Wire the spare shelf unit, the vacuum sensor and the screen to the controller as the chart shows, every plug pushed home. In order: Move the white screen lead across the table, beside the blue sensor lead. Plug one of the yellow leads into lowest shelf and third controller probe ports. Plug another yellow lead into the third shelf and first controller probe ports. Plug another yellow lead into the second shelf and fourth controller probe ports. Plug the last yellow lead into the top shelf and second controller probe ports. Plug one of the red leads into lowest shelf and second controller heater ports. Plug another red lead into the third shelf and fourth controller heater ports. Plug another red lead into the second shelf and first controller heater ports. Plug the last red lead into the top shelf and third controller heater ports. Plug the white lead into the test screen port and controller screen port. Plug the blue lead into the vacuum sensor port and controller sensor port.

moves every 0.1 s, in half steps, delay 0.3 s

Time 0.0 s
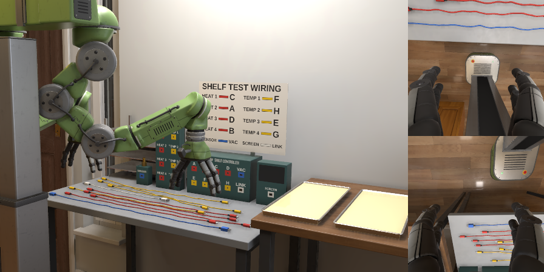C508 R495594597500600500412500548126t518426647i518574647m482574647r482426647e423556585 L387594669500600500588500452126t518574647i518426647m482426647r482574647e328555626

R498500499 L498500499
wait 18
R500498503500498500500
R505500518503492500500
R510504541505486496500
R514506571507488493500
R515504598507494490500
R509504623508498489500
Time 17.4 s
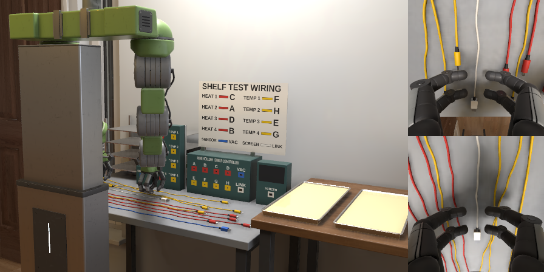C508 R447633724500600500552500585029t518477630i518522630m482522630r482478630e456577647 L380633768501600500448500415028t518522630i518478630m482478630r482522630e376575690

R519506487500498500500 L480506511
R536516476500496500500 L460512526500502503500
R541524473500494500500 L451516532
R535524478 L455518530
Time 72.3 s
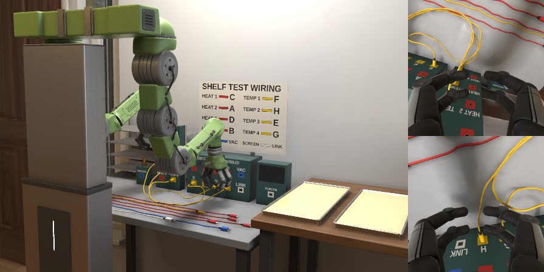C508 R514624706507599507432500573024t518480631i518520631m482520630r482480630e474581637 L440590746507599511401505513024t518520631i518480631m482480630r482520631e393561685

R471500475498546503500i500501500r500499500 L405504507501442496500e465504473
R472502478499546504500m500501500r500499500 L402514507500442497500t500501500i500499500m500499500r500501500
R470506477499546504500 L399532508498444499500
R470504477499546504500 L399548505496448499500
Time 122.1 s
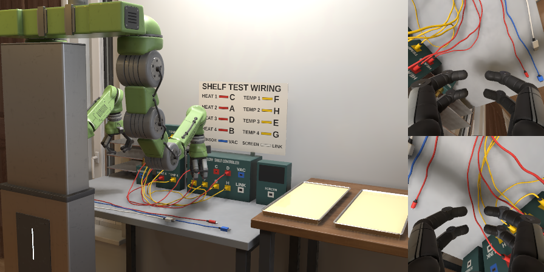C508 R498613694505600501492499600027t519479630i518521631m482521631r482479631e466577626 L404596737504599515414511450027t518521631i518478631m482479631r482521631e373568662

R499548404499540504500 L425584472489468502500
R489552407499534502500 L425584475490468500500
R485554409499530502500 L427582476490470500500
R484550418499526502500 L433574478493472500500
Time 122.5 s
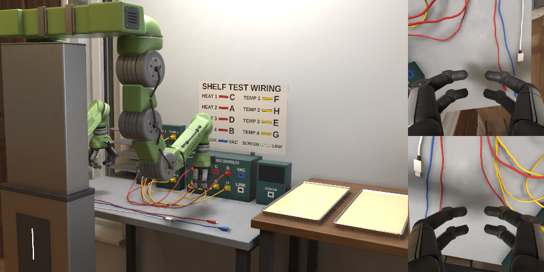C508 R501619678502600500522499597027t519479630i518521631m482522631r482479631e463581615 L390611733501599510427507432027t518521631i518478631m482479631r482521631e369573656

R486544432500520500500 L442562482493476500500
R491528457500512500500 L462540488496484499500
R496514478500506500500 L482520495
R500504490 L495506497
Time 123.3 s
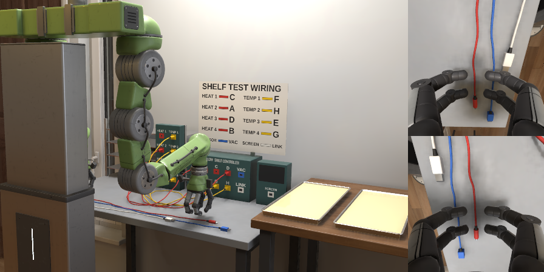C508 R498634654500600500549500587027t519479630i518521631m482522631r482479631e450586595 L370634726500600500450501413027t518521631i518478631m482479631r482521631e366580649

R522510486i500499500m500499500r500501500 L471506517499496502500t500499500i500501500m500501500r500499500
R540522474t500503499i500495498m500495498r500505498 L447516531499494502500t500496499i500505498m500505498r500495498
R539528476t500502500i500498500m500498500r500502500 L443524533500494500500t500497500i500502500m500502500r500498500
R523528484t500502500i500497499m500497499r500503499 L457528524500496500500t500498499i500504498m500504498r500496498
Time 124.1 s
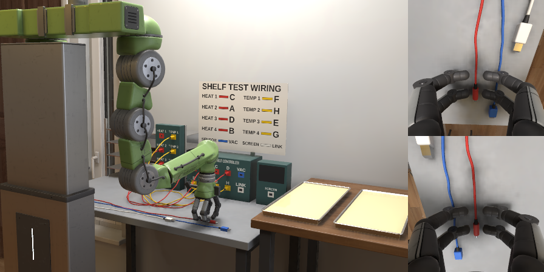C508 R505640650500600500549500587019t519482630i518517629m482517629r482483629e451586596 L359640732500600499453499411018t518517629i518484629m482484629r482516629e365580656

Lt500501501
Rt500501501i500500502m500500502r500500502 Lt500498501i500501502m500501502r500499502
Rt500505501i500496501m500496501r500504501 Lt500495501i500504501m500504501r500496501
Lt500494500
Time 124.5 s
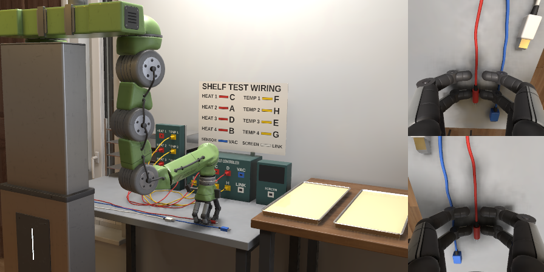C508 R505641650500600500548500588017t519483630i518516630m482517630r482484630e451586596 L359641732500600500453500412018t518517630i518484630m482484630r482516630e365581656

Rt500505500i500495500m500495500r500505500 Lt500495500i500505500m500505500r500495500
Rt500503500i500495500m500495500r500505500 Li500505500m500505500r500495500
Rt500503500i500495500m500500501r500500501 Lt500497500i500505500m500500499r500500499
Rt500503500i500495500m500501500r500499500 Lt500497500i500505500m500499499r500501499
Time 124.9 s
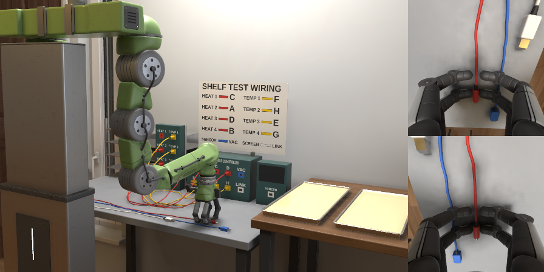C508 R505641650500600500548500588009t519488630i518513630m482513630r482487630e451586596 L359641733500600500453500412009t518512630i518487631m482487631r482513631e365580656

Rt500504500i500495500 Lt500496500i500505500
Ri500495500 Lt500496500i500505500
Rt500504500i500495500 Lt500496500i500505500
Rt500501499i500497499m500498499r500503499 Lt500499498i500503498m500502499r500498499
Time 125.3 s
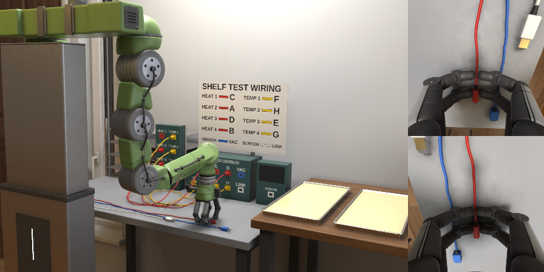C508 R505641650500600499548500588001t519491631i518508631m482513631r482487631e451586596 L359641733500600500453500412001t518509631i518492631m482487630r482513630e365581656

Rt500505496i500492495m500492496r500508496 Lt500495496i500509494m500508496r500492496
Rt500508494i500487491m500487493r500513493 Lt500491493i500514490m500513493r500487493
Rt500510494i500485490m500486492r500514492 Lt500490494i500515490m500514493r500486493
hold
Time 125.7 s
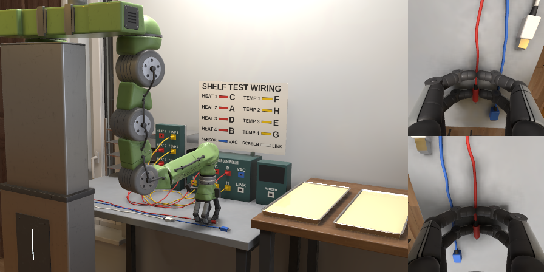C508 R505641650500600500548500588000t519492631i518507631m482512630r482488630e451586596 L359641733500600500453500412000t518508631i518493631m482488630r482512630e365580656

Lt500491494
R500500497 L500498497
R498490499 L501486498
R499480502500498500500 L503472500500504500500
R499466509500484500500m500487493 L514456505502520501500t500490494
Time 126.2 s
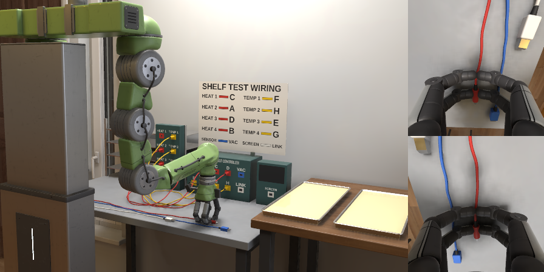C508 R505641650500600500548500588000t519492630i518507630m482511629r482489630e451586596 L359641732500600500453500412000t518507631i518493631m482489629r482510629e365580656

R496458517500468497500 L529446508500534503500
R497454529498458496500e507500507 L551440511500544503500e508476513
R497454539498456496500 L567438512500546503500i500516490
R503452556500454497500 L581438513502546501500
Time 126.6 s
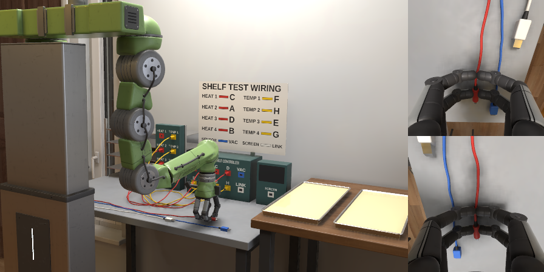C508 R505636651500600499542500591000t519492630i518507630m482511629r482489630e452586597 L361635733499600501446500416000t518507631i518493631m482489630r482510629e366579657

R504454568500454497500 L588438510502544501500t500490493
R505454577500454497500 L592436511503544500500
R505452577501454498500 L591436512503544500500
R504452578501454498500 L591436512503544500500
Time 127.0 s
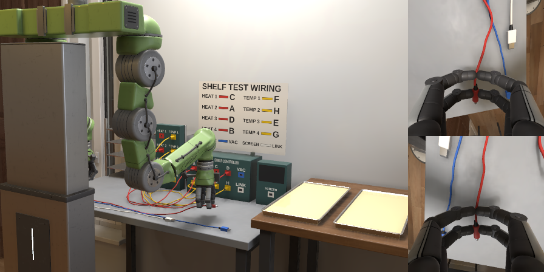C508 R505627661504600499511500599000t519492630i518507630m482511629r482489630e458585604 L375622736497600502422499438000t518507631i518494631m482489630r482510629e368574660

R501454579502454497500 L590436511503544500500
R500458580502454497500 L590436511503544500500
R498460579502454497500 L590436514503544500500
R494462581502454497500 L590436514503544500500
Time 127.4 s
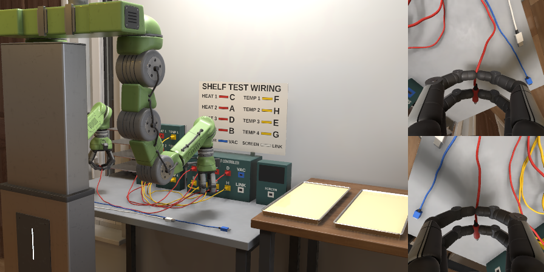C508 R506619675505600500482501598000t519493631i518506630m482511629r482489630e463582614 L392611739497600505408499461000t518508631i518494631m482489630r482510630e372570665

R492466582504454498500 L590436514503544500500
R492472582504454498500 L590436514503544500500
R494478579504456498500 L589436516504544498500
R502496570504462498500 L589436516504544498500
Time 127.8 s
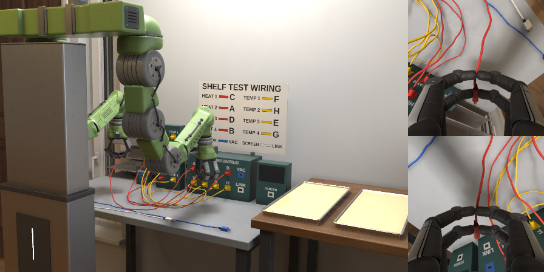C508 R505610694507600503448501585000t519493631i518506630m482511629r482489630e469575630 L413597742499600508400499496000t518508631i518494631m482489630r482511630e382560674

R510514558504470498500 L588440517504542498500
R514528546504476498500 L578458525502538497500
R515530537506480499500 L564482535502532497500e540470540
R514528529506484499500 L547500538502524497500
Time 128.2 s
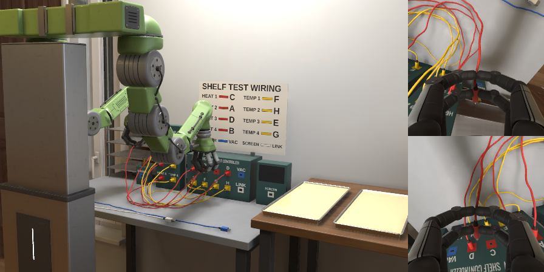C508 R504607709507600506427501568000t519493631i518506630m482511629r482489630e471571638 L429585746501600510403499523000t518508631i518494631m482489630r482511630e389552680

R511524522504488498500 L530510533502516497500
R508514513501492498500 L514508522502508497500
R504506505 L501506508
Rm500487493 L497502500
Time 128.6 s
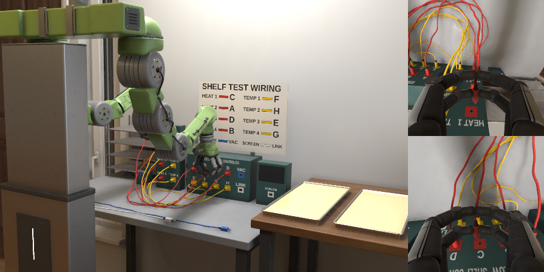C508 R507613718506599509417500556000t519493631i518506630m482511629r482489630e473570643 L444581752504599510411499545000t518508631i518494631m482489630r482511630e398545688

R500500497503500500500
hold
hold
hold
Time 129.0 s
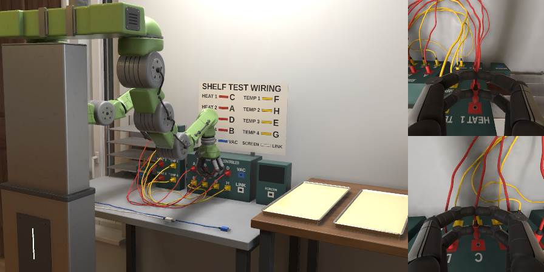C508 R509615720506599509415500553000t519493631i518506630m482511629r482489630e474569645 L446582756506599510413500549000t518508631i518494631m482489630r482511630e399545690

R498498499
L498498499500502500500
R497498498
R497498498
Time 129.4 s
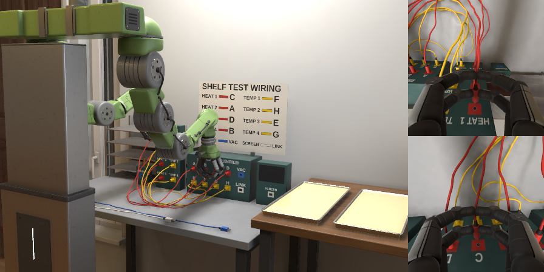C508 R509616720506599510415500553000t519493631i518506630m482511629r482489630e474569644 L446582756506599510412500548000t518508631i518494631m482489630r482511630e399545690

hold
hold
R503496507500498500500t499509493i500484490m500486492r500514492 L504496505m500514492r500487492
R509494516t499510493 L508494513500498500500t500489493i500517489r500486492
R510494517 L510494514
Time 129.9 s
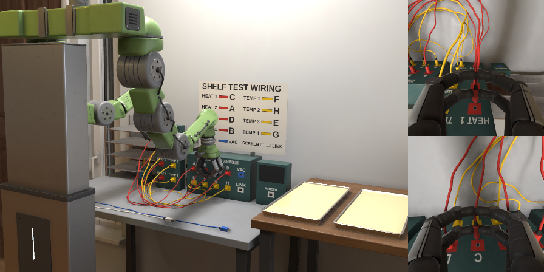C508 R508616720506599510415500553000t519493631i518506630m482511629r482489630e474569644 L446582756506599510413500549000t518508631i518494631m482489630r482511630e399545690

R506496512r500515492 L506496512
R504494508 L506494509
R504492508 L504492508t500489492
R506492512 L505492511
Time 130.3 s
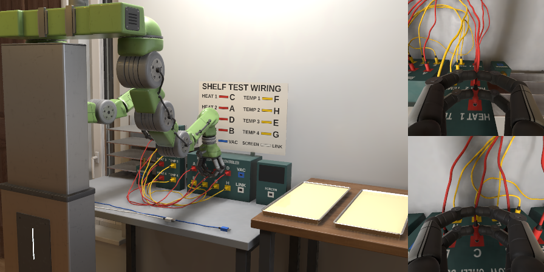C508 R510615723506599510415500552000t518493630i518506630m482511629r482489630e475567647 L448582758506599510413500548000t518508631i518494631m482489630r482511630e401543693

R509494516 L507494515
R510494517 L509496518m500515491
R512496518r500515491 L511496520
R510496517 L509496516
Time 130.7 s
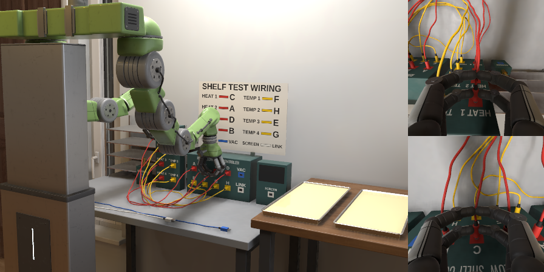C508 R510614724506599510415500552000t518493630i518506631m482511630r482489630e476565649 L448581759505599510412500548000t518508631i518494631m482489630r482511630e402542695

R508496513
L506496512
hold
hold
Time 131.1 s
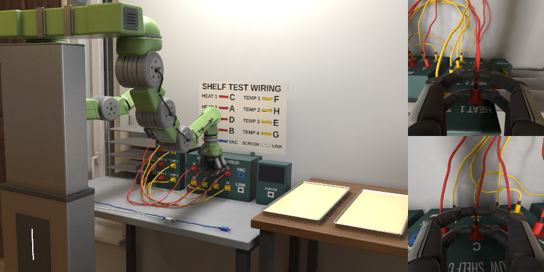C508 R511614726506599510415500552000t518493631i518506631m482511630r482489630e477563651 L449581761506599510412500548000t518508631i518494631m482489630r482511630e403541696

R503496507 L502496504m500514491
R500498500t500505495i500491493m500491494r500510494 L500498500t500494494i500510492m500509494r500491494
R498498496t500496499i500503498m500500499r500500499 L498498496t500504498i500497497m500500498r500500498
R496496495t500489501i500512500m500507501r500493501 L496496492t500510499i500488499m500493500r500507500
R495492489t500488501i500513501m500509501r500492501 L487484481t500511501i500486501m500491501r500508501
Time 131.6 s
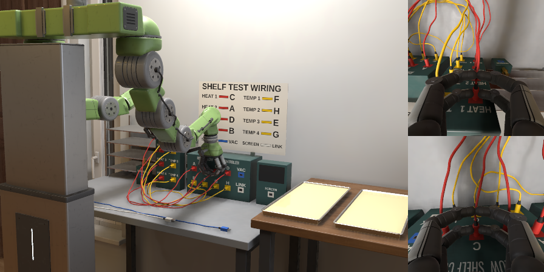C508 R511614726506599510415500552000t518493631i518506631m482511630r482489630e476564650 L449581761506599510412500548000t518508631i518494631m482489630r482511630e403542695

R491486482t500491501i500511501m500508501r500492501 L474472467t500508501m500492502r500508502
R490482476t500497500i500505500m500504500r500496500 L456464462i500495501m500496501r500504501
R488480475i500501500m500501500r500499500 L441466466503498500500i500499500m500499500r500501500
R489482478499500502500t500501500 L420478486506498499500
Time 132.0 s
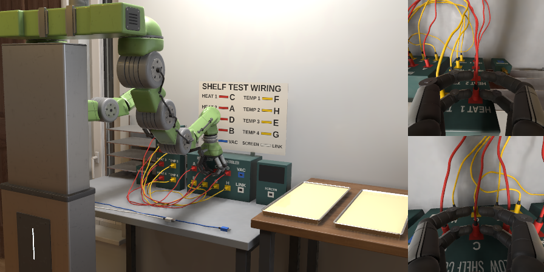C508 R511614725506599510415500552019t519482631i518517630m482517631r482483631e475566648 L448579759506599510412500548019t518518631i518483630m482483630r482517630e400542692

R490484479 L403492503507500497500
R495482479 L393498513508500496500
R498480474498500499500 L403500513508500496500r500501500
R502474470i500501500 L460500499507500497500
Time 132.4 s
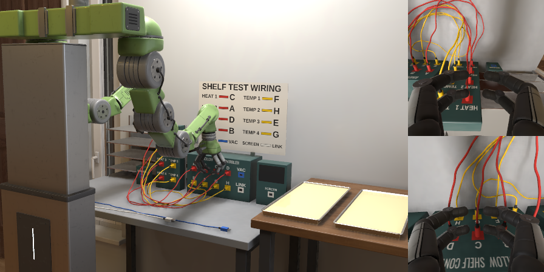C508 R509610721506599511415500552023t519480631i518519630m482520631r482481631e474567646 L437574754507599513412500548023t518520631i518481631m482481631r482519631e394544687

R505472465t500499500r500499500 L524502483
R511472464 L574504474
R514476466 L590504472498500503500
R510484478 L563502483
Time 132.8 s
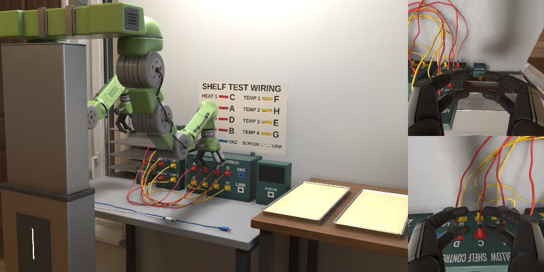C508 R509606716506599510415500552022t519481631i518519631m482520631r482481631e474569643 L421574756510598519412500548023t518520631i518481631m482481630r482520631e385548683

Re502490497 L525500493e514498505
R497498498e500492500 Le498496499
hold
hold
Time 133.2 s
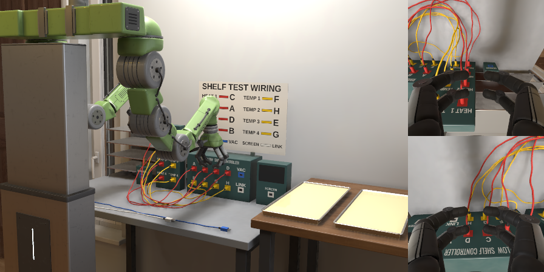C508 R511602710506599510415500552024t519480631i518520631m482520631r482480631e474569640 L436575752509598518412499548023t518520631i518481631m482481630r482520631e392548683

B498500500
B490500500
B475500500
B460500500
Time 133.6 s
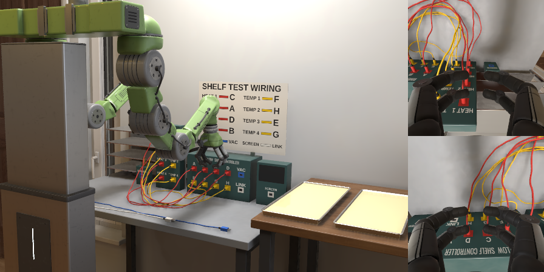C508 R511601710506599510415500552024t519480631i518520631m482520631r482480631e474568639 L436575752509598518412499548023t518520631i518481631m482481630r482520631e391547683

B451500500
B451500500
B460500500
B476500500
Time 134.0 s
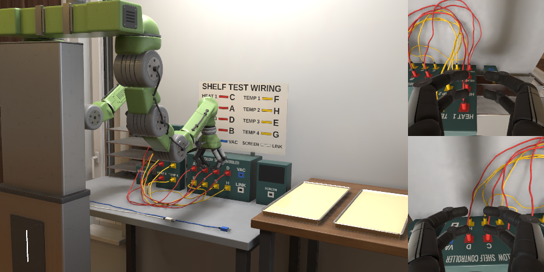C508 R506603701506599509415500552024t519480631i518520631m482520631r482480631e467568626 L431576743509598517412499548023t518520631i518481631m482481630r482520631e384547670

hold
hold
hold
hold
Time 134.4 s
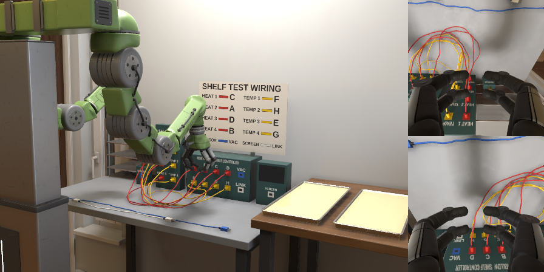C508 R497600685507599511415500552024t519480631i518520631m482520631r482480631e462568617 L422573727510598519412499548023t518520631i518481631m482481630r482520631e379547661

hold
hold
hold
hold
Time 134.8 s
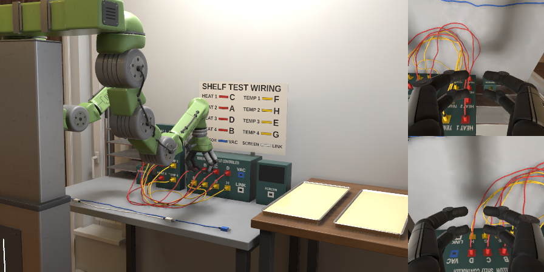C508 R500602689506599509415500552024t519480631i518520631m482520631r482480631e462568617 L425576732509598517412499548023t518520631i518481631m482481630r482520631e379547661

hold
hold
R481506492499520502500m500501500 L477498484501478496500t500501500i500499500m500499500
R459510481499540502500t500499500i500501500 L454492465499456492500i500498500m500498500r500501500
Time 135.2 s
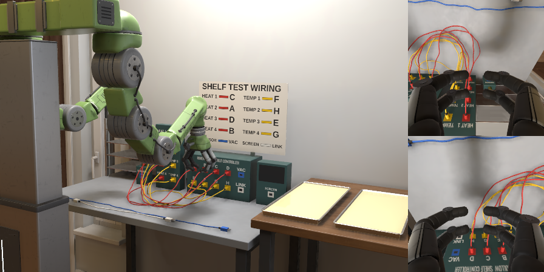C508 R498601687506599510415500552024t519480631i518520631m482520631r482480631e462568617 L423574729509598518412499548023t518520631i518481631m482481630r482520631e379547661

R448514476497550500500 L441492459500446490500
R450514480497550500500m500501500r500499500 L441494462500446490500t500501500r500501500e469514464
R455518484498550503500 L444502466499444492500e467510460
R456520486497548505500 L448510469499444492500t500501500i500499500m500499500r500501500e466508457
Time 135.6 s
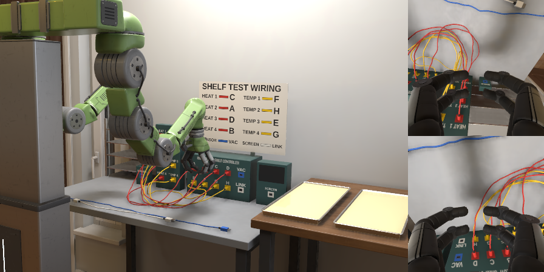C508 R494604686507599508425500567025t519480631i518520631m482520631r482480631e459571615 L419574727509598519405503530025t518520631i518480631m482480630r482521631e375551656

R459522486497548505500 L448524469497444493500
R457520485499550504500t500499500i500501500 L448538466496444495500
R455522481499550504500 L450562463494444498500
R454524478499550504500 L455582464491446499500
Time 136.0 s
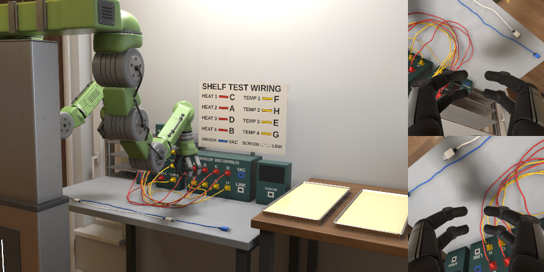C508 R486607683507600504449500586026t519479631i518521631m482521631r482479631e455573613 L408575720508597523400509497027t518521630i518479631m482479630r482521631e369553649

R456528476499548504500 L460600467487450501500
R455532471499548504500m500501500r500499500 L465608470486456500500
R454540465499550504500 L469612471486458500500
R453546460499550504500 L471610472487460498500
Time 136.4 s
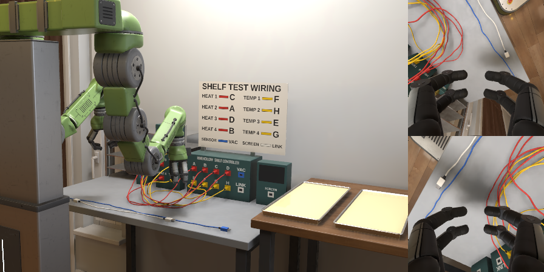C508 R477612679505600501483500598027t519478631i518522631m482521631r482479631e452576610 L399587713502598521410511458027t518522630i518478631m482478631r482522631e364561640

R451556451500548503500e488516472 L469610471485460497500e483536476
R452562447502544504500e478524434 L469608471486460495500
R456560448502540504500e479522432 L469600474488462496500
R463550455503534502500 L473584479491470496500
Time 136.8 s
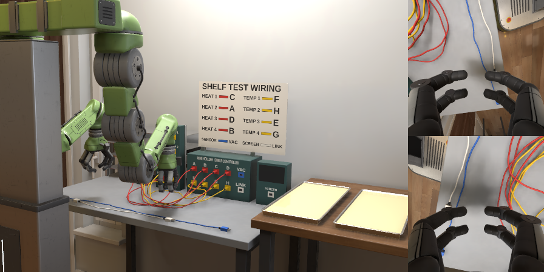C508 R466621672502600499522501598027t519478631i518522631m482522631r482478631e446582599 L391612707498600509429505429028t518522630i518478631m482478631r482522631e359573634

R476530471502522501500 L483554486495480497500
R489516485502510501500 L493524493
R496506495 L497506498500496500500
R498502496499502502500
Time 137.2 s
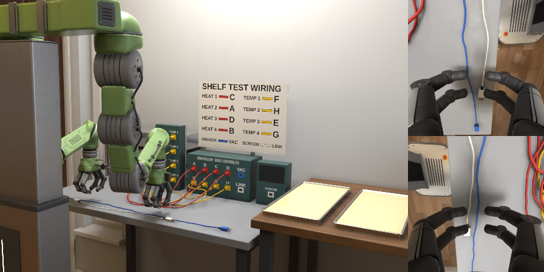C508 R458633662501600500547500589027t519478631i518522631m482522631r482478631e443586587 L385632702499600500449500414028t518522630i518478631m482478631r482522631e357579631

hold
R500498497500500500500
hold
hold
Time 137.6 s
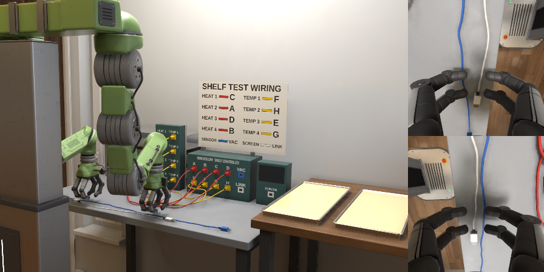C508 R457634661500600500549500587027t519478631i518522631m482522631r482478631e443586587 L385634702500600500451499413028t518522630i518478631m482478631r482522631e357579630

L501500498
hold
R501500498
hold
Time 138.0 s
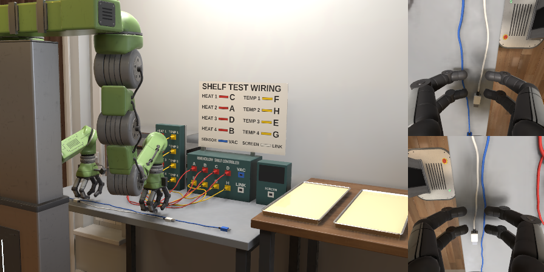C508 R457634661500600500549500587027t519478631i518522631m482522631r482478631e443586587 L385634701500600500451500413028t518522630i518478631m482478631r482522631e357579630

R501500498
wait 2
R523508482t500502500i500498500m500498500r500502500 L473508508501508498500
R544518465t500503499i500496498m500496498r500504498 L448518515501514498500
R543524462t500502500i500498500m500498500r500502500 L449524513501514498500
R529524476t500503499i500495498m500495498r500505498 L469524510
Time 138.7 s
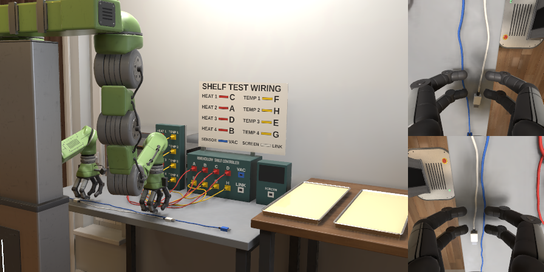C508 R457634661500600500549500587027t519478631i518522631m482522631r482478631e443586586 L385634702500600500451500413028t518522630i518478631m482478631r482522631e357579630

R514524488t500500501i500501501m500500501r500500501 L485522504502504501500
R503520495 L494518501
Rt500499500m500502501r500498501 L498512499
R500504497 L501504498500500500500
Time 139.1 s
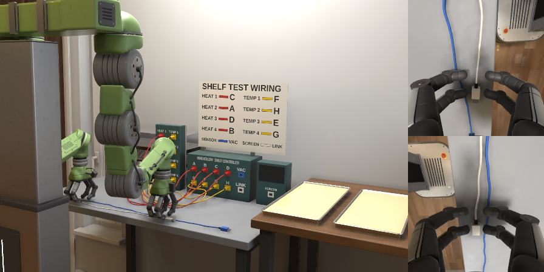C508 R465639655499600500549500587020t519482630i518518630m482518630r482482630e443586582 L376639704501600500444501417028t518522630i518478631m482478631r482522631e356580630

hold
Rt500503500i500498500m500499501r500503500 Lt500497500i500503500m500502501r500497500
Rt500505500i500496500m500497501r500505500 Lt500495500i500505500m500504501r500495500
Rt500505500m500497501r500505500 Lt500495500i500505500r500495500
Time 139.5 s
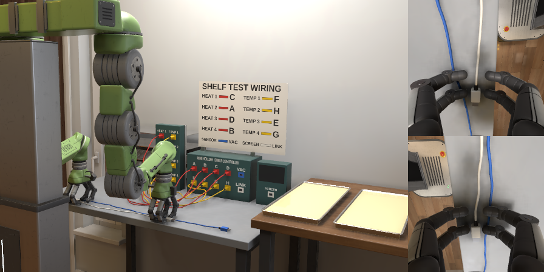C508 R465641655500600500549500587022t519481630i518519630m482518629r482481631e443586581 L376641705500600500443501418028t518522630i518478631m482478630r482522631e356580630

Rt500504500i500496501m500496501r500505500 Li500505500m500505500r500495500
Rt500503500i500496501m500496501r500505500 Lt500498500i500505500m500505500r500495500
Ri500495500m500501501r500500499 L498500496t500498500i500505500m500505500r500495500
Rt500503500i500495500 Lt500497500i500505500m500505500r500495500
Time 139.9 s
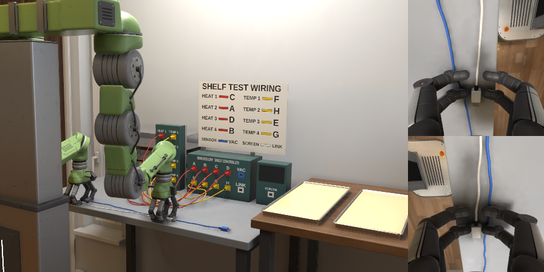C508 R466641655500600500549500587014t519486630i518516630m482516630r482485631e443586582 L376641705500600501443501418018t518517630i518483631m482480631r482517631e356580630

R498504496t500503500i500495500r500499499 Lt500497500i500505500m500499500r500500499
Rt500503500i500495500 Lt500496500i500505500m500499500r500500499
Rt500503500i500495500 Lt500496500i500505500
Rt500503500i500495500 Lt500496500i500505500
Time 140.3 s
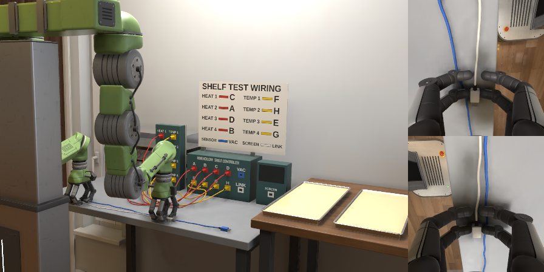C508 R465641655500600500549500587008t519488630i518512631m482517630r482485631e443586582 L376641705501600501443501418011t518515631i518488631m482483631r482514631e356580630

Rt500503500i500495500 Lt500496500i500505500
Rt500504500i500499499 Lt500496500i500506500
Lt500496499i500506499
Rt500504499 Lt500500499i500502499
